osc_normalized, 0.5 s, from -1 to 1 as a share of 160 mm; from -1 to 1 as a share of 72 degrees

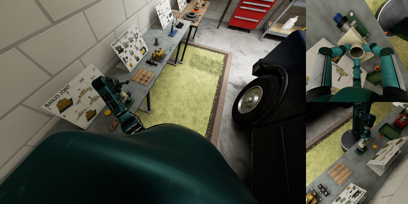R 342 424 172, 2 2 -100, -96 -29 -2, 36, tips 0 -27 152, 22 13 151, -22 13 151. Base. Camera 88 27 802, 44 21 -87, 43 -90 0

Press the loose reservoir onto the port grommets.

[0.013, 0.012, 0.021, 0.007, -0.007, 0.000, 0.72, 0.000, 0.000, 0.000, 0.000, 0.000, 0.000, 0.000, 0.000, 0.000, 0.000, 0.000, 0.000]
